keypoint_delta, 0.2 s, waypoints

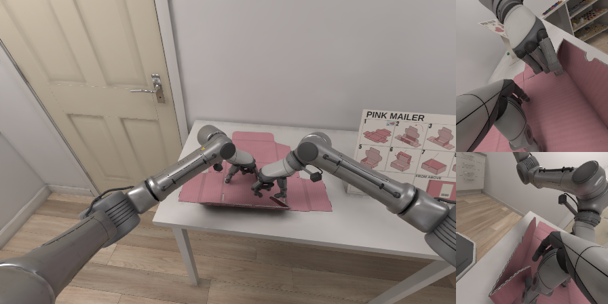R 136 598 434, -2 99 -13, -99 0 13, 21, tips 15 25 122, 17 78 124, 6 47 80, -11 43 71. L 57 629 536, 0 100 1, -98 0 -19, 71, tips 9 8 133, 14 -110 134, 7 -47 79, -11 -44 70. Base. Camera 644, 0 67 74, 100 0 0

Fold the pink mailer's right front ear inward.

R519468498495500500504500499t500501500i500500500m501500501r501500501 L498514501504500496495500495t500498501i502501501m500500500r500500500 B500500500
